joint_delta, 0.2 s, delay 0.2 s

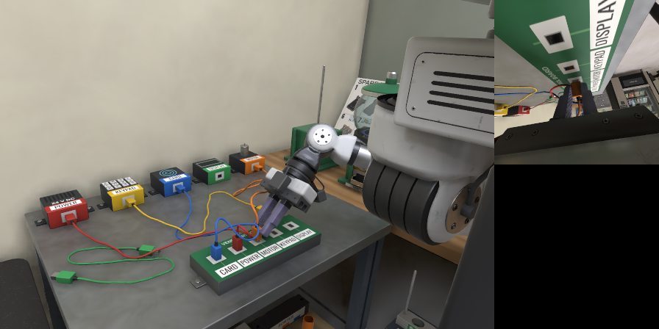R joints 99 70 -90 135 112 -77 -55, 533 -12 907, 1 70 -71, -100 0 -1, 18. Torso joints 630. Base. Camera 75 409 1286, 72 -59 -36, -62 -78 3

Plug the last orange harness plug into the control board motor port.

R489501478500465504505482 T499 B500500500
